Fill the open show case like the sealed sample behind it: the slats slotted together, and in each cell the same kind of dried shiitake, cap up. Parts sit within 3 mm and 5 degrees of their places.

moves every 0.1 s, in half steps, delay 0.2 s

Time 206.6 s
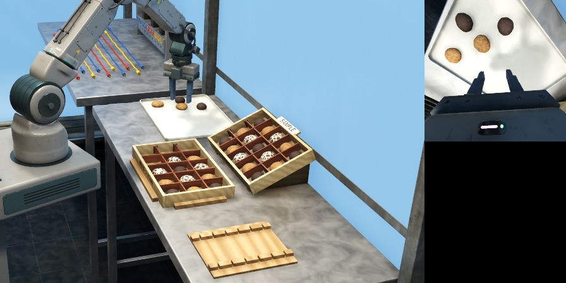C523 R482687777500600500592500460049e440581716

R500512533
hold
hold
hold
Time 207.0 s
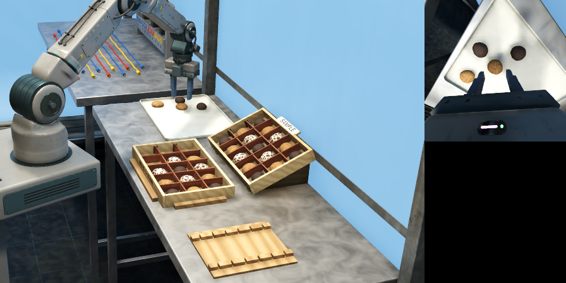C523 R481690792500600500592500460049e441590725

hold
hold
hold
R501516501
R501532501
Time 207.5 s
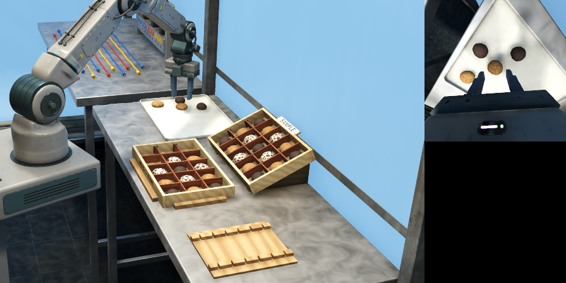C523 R482690792500600500592500460049e441590725

R501540501
R500536500
R499528499
R500516500
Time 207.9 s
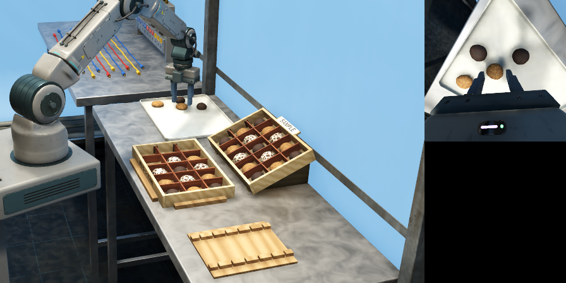C523 R482696792500600500592500460049e442593726

R500506500
hold
R500500500
R500498500500500500497
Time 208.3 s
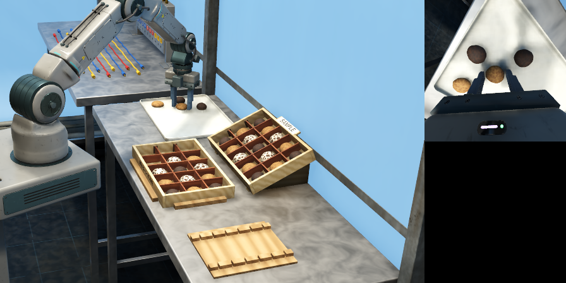C523 R482700792500600500592500460049e443595727

R500500500
hold
R500500500500500500497
hold
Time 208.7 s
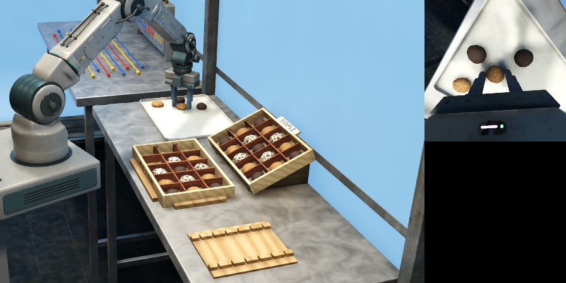C523 R482700792500600500592500460046e443595727

R500500500500500500497
R500500500
hold
R500500500500500500497
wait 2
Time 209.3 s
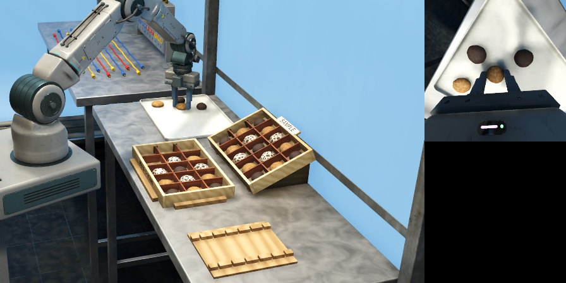C523 R482700792500600500592500460039e443595727

hold
R500486500
R500470500
R500454500
R500448494
R497450465
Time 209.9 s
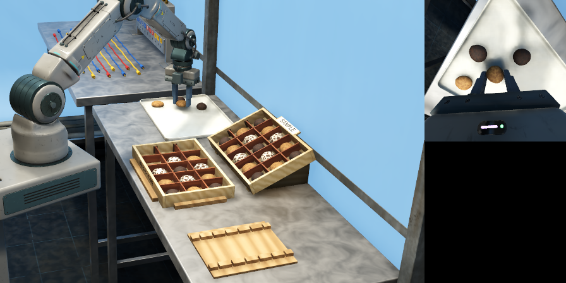C523 R482696792500600500592500460039e442593727

R492458434
R489474407
R488492396
R488500390
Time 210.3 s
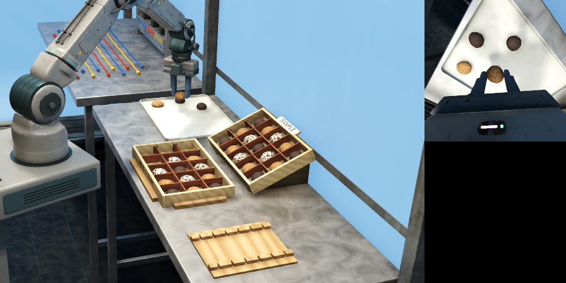C523 R481686783500600500592500460039e440585720

R488500390
R487500392
R487502392499498501500
R487502392
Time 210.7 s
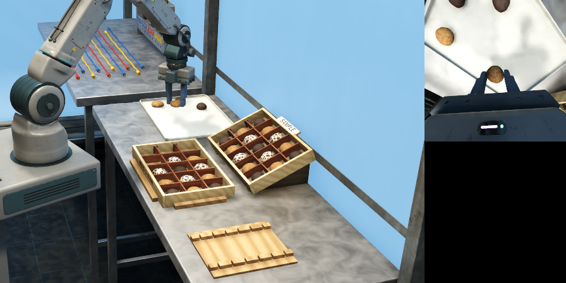C523 R478686760500600501592500460039e436573707

R488500390
R488500390
R488500390
R487500392
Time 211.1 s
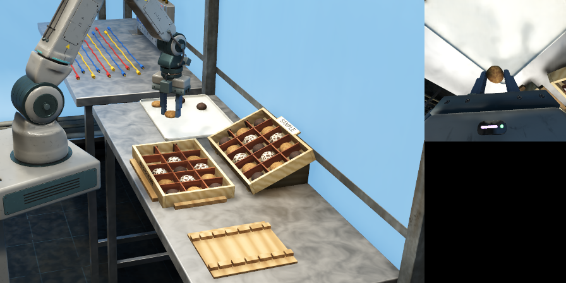C523 R475686737500600500592500461039e432565694

R487500392
R488502390
R488502390
R487502392499500499500
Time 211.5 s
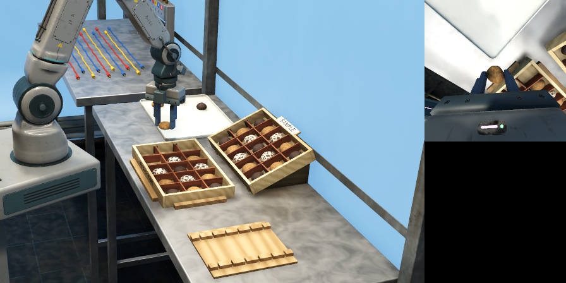C523 R473686714500600501592500461039e427560683

R487500392
R488504390
R488510396
R491518417
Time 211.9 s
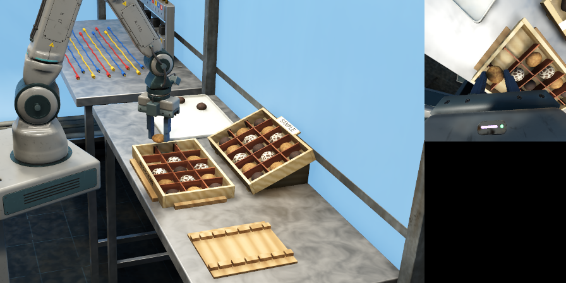C523 R470686691500600500592500461039e422557674

R494522444
R497516470
hold
hold
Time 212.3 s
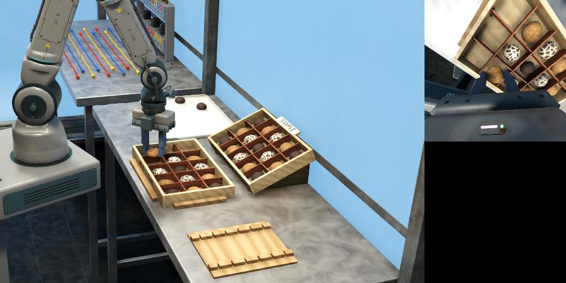C523 R468690676500600501592500461039e422556669

hold
R500500500
hold
hold
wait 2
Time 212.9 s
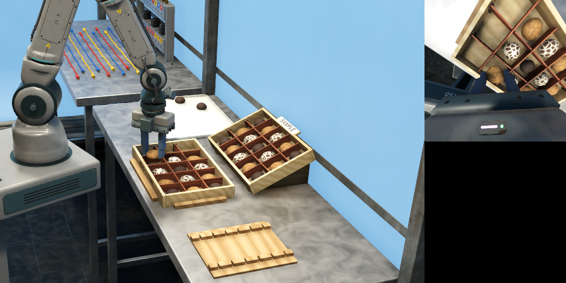C523 R468690675500600500592500461039e422556668

R500502500
R500506503
R500510503
R499512501
R500512500
R500512500
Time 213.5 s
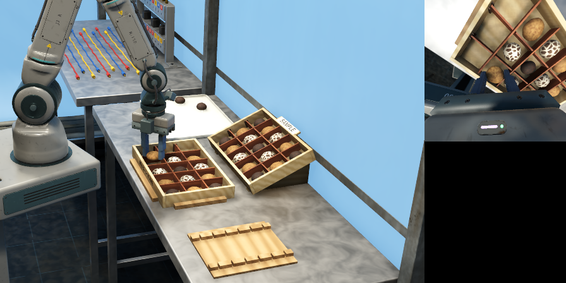C523 R468692675500600500592500461039e424557669

R500512500
R500510500
R500510500
R500512500
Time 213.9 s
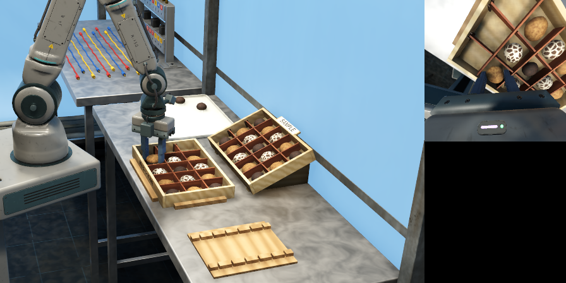C523 R468694675500600500592500461039e426558669

R500512500
R500510500
R500510500
R500512500
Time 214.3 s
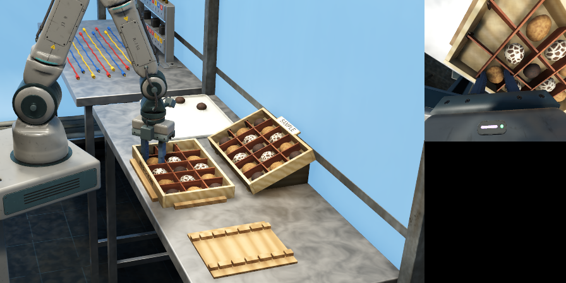C523 R468697675500600500592500461039e429559669

hold
R501504501
hold
R501500499
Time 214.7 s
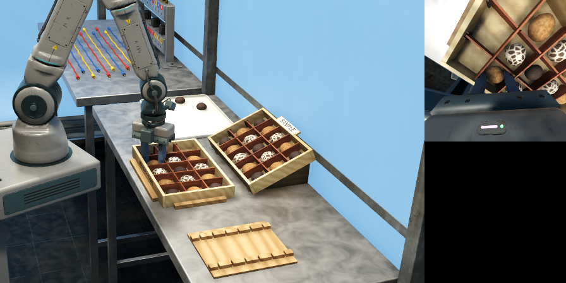C523 R468699675500600500592500461039e431560669

hold
R500500500500500500504
hold
hold
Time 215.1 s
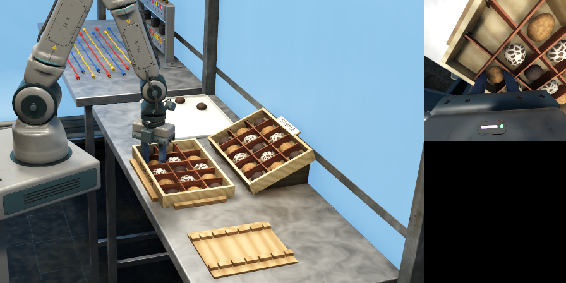C523 R468699675500600500592500461040e431560669

hold
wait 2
R500482500
R500464500
R500446500
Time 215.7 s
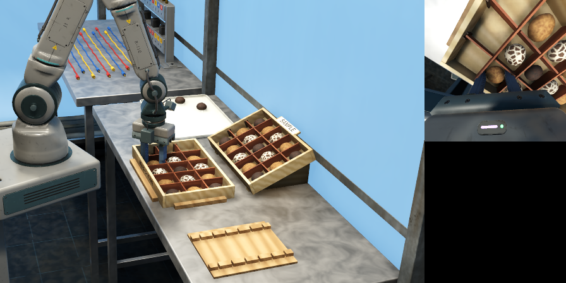C523 R468698675500600500592500461043e431560670

R500438506
R508444534
R518456567
R527478593
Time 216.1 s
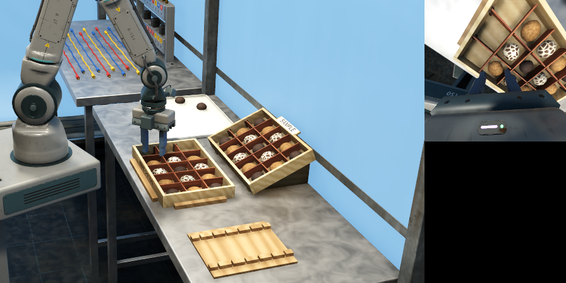C523 R468687676500600500592500461043e421556668

R529496606
R528506610
R528506610
R528504610
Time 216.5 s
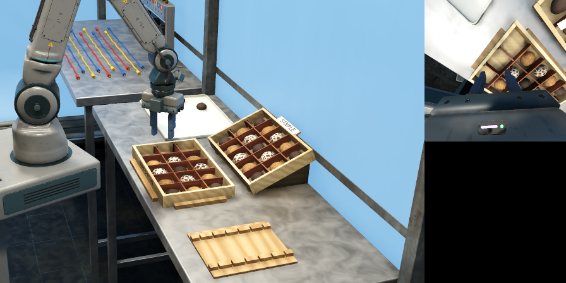C523 R474683696500600500592500461043e421556673

R528504610
R529504612
R530504610
R529504609501502501500
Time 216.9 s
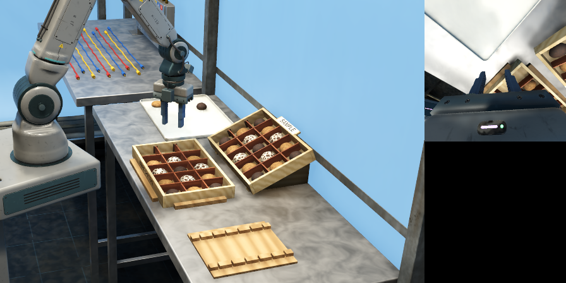C523 R480684719500600499592500461043e429561683

R529504609
R529504609
R529504609501500499500
R529506609
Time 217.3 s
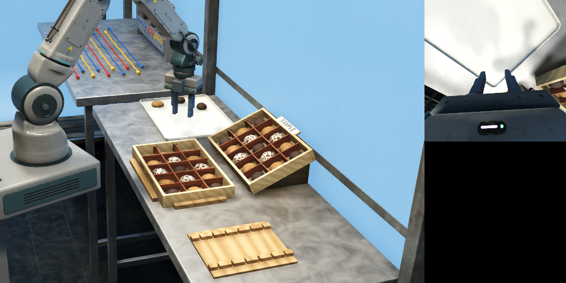C523 R486685742499600500592501460043e437568695

R529506609
R529504609
R529504609
R529506609
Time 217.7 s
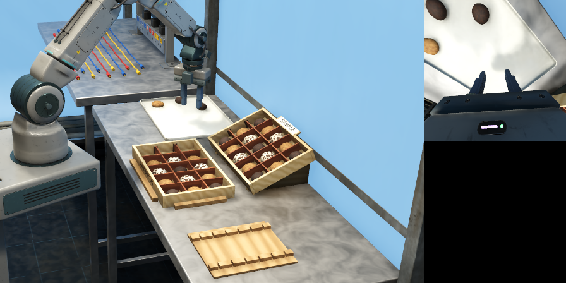C523 R492686766500600500592500460043e443578708

R527510605
R522516584
R516518560
R509512532
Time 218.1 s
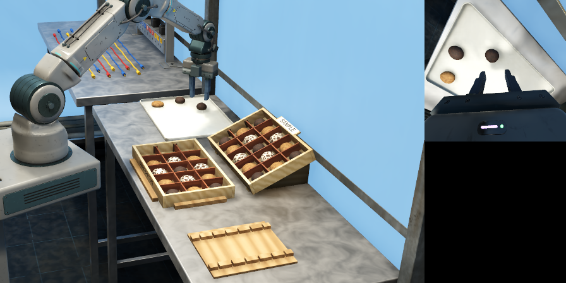C523 R497688788500600499592500460043e448593722

hold
hold
hold
hold
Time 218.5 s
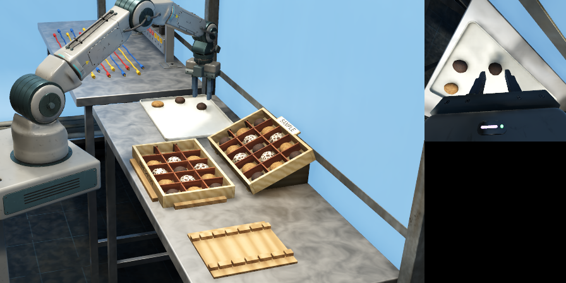C523 R499690794500600500592500460043e450602727

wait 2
R500514500
R501530499
R500540497
R499538499
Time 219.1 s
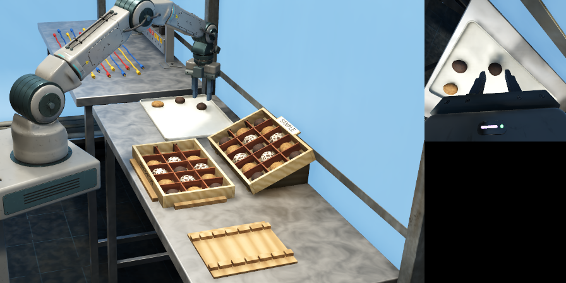C523 R499692794500600500592500460043e450602727

R500528500
R500518500
hold
hold
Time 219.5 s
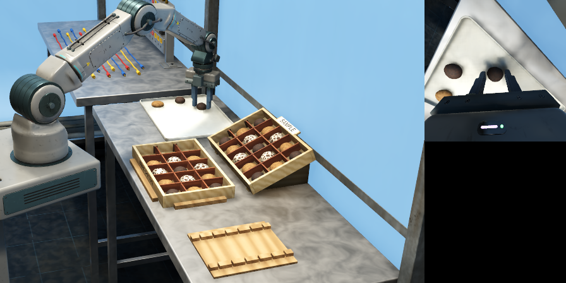C523 R499699793500600500592500460043e451605728

hold
R500500500500500500497
R500500500500500500496
R500500500500500500497
hold
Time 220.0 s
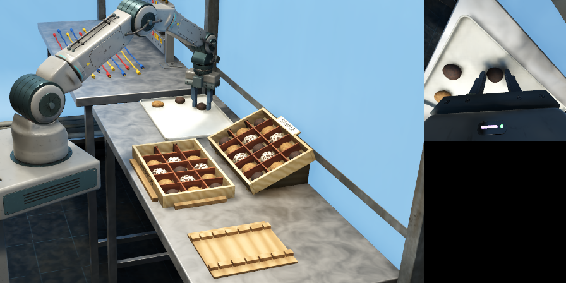C523 R499700793500600500592500460040e451605729

R500500500500500500497
hold
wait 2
R500486500
R500470500
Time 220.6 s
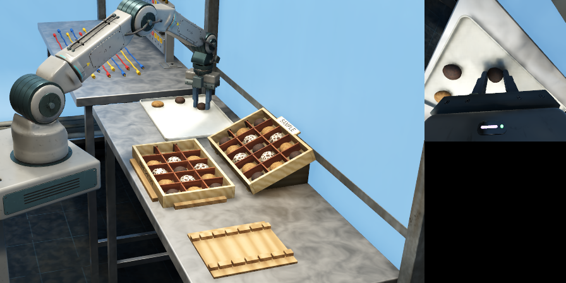C523 R499700793500600500592500460035e451605729

R500454500
R498448493
R497450468
R493456435
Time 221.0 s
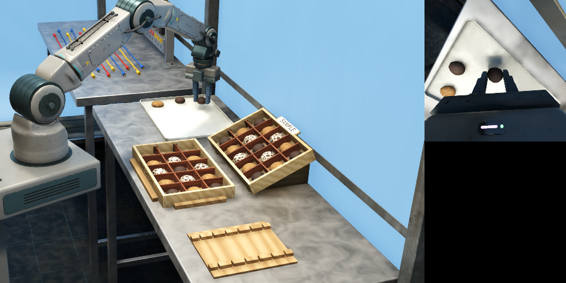C523 R499693793500600500592500460035e450603728

R493474408
R491492396
R491500390
R491500390
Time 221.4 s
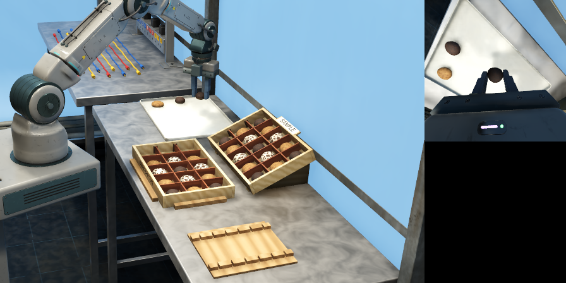C523 R498686779500600500592500460035e448590719

R492500391
R491502393
R490502392
R490500392
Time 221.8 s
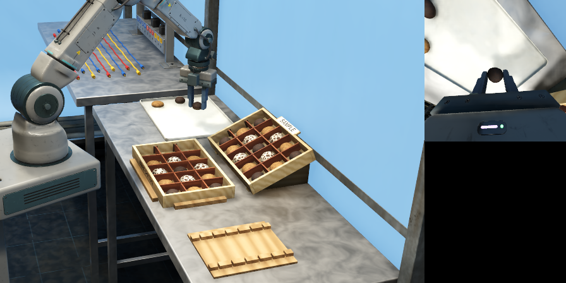C523 R496686756500600500592500460035e445578706

R491500390
R491500390
R490502392
R491502393
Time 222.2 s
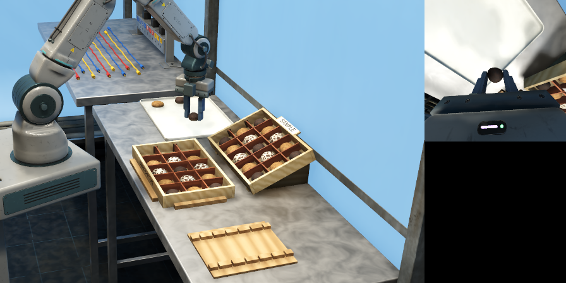C523 R494686733500600500592500460035e442570693

R491506393
R491510396
R493516418
R495522445
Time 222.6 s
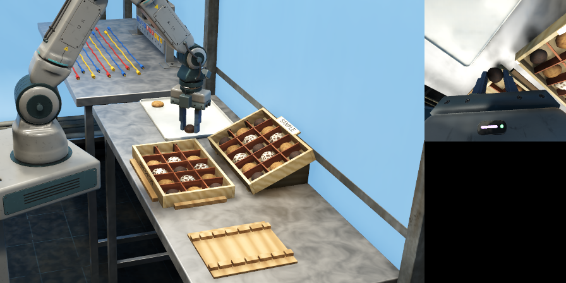C523 R492687710500600501592500460035e438565683

R498516472
hold
hold
hold
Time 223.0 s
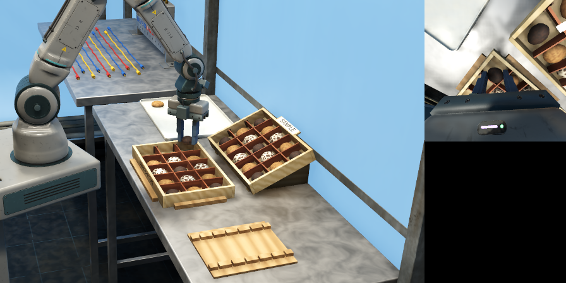C523 R491690700500600501592500460035e438564678

hold
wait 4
R501506499
R501510499
R501518499
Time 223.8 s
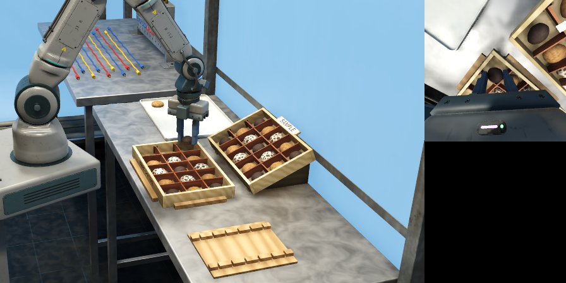C523 R491690700500600500592500460035e438564678

R500524500
R500528500
R500526500
R500522500
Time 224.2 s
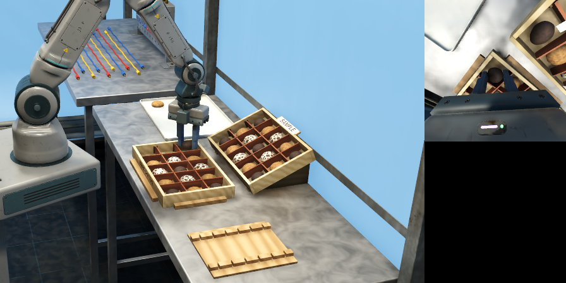C523 R491695700500600500592500460035e441566678

R499514501
R499508501
R500504500
hold
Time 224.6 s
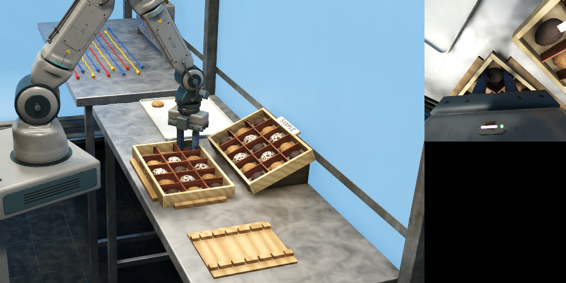C523 R491698700500600500592500460035e444568679

hold
hold
R500500500500500500504
hold
hold
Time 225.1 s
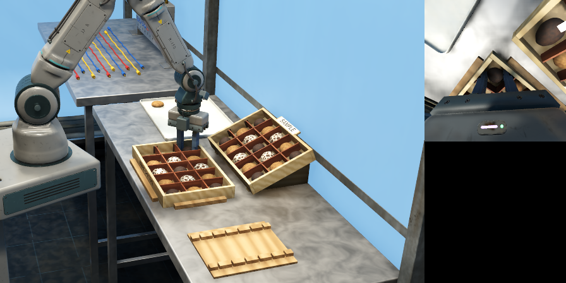C523 R491699700500600500592500460035e444568680

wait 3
R500484500
R500464500
R500446500
R497440506
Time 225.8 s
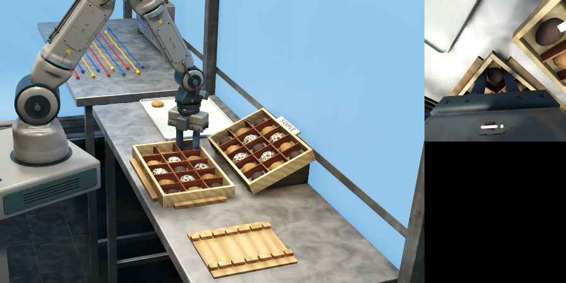C523 R491698700500600500592500460039e444568679

R489444533
R478456566
R470478594
R465496605500500500510
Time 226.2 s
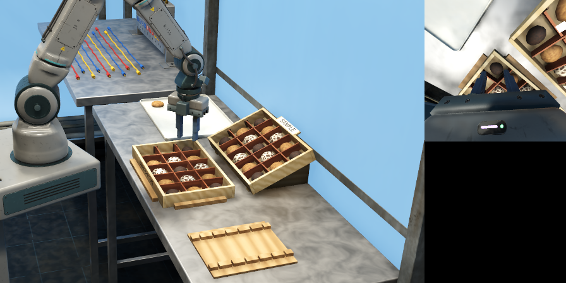C523 R490686703500600500592500460039e436563678

R465506608
R465506608
R464506610
R464506610
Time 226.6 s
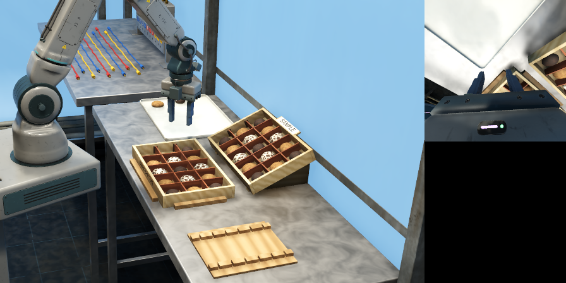C523 R483684723500600500592500460049e433563686

R465506611
R467504610
R465504608
R465506608
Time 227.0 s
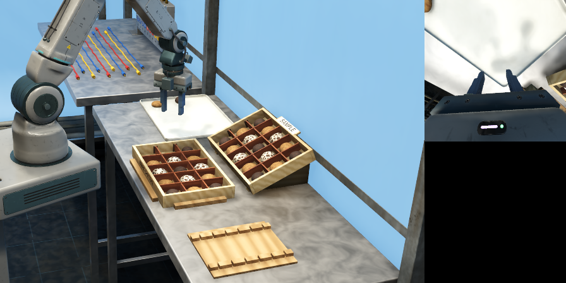C523 R476685746500600500592500460049e433567697

R464506610
R465506608
R465506608
R466510604
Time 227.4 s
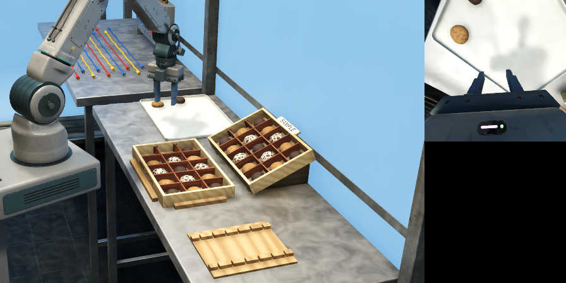C523 R468686769500600500592500460049e433573710

R472516585
R481518561
R492512530
R496504510
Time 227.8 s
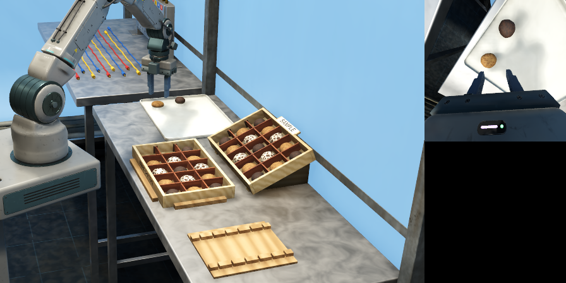C523 R461689790500600499592500460049e432582723

hold
hold
hold
hold
hold
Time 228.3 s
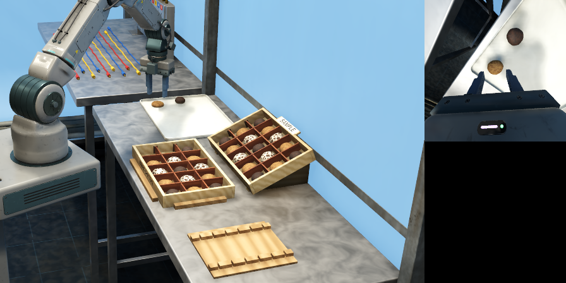C523 R460690794500600500592500460049e431584726

R501516501
R503532503
R503540503
R501538501
R500528500
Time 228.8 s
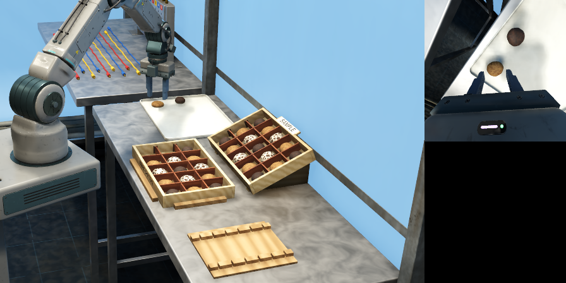C523 R461693795500600500592500460049e432586727

R500516500
R499506499
hold
hold
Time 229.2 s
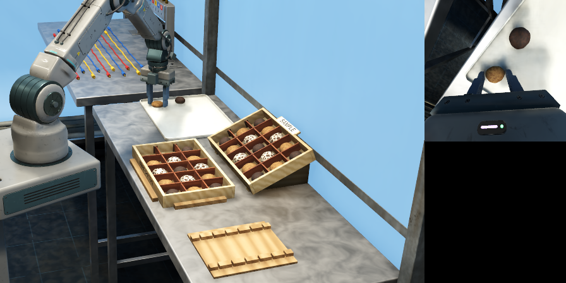C523 R461699795500600500592500460049e433589729

R500500500500500500497
R500500500500500500496
R500500500500500500497
hold
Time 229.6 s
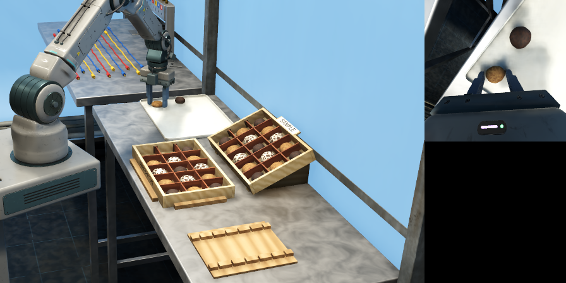C523 R460700795500600500592500460045e433589729

R501500499500500500497
hold
hold
R500500500500500500497
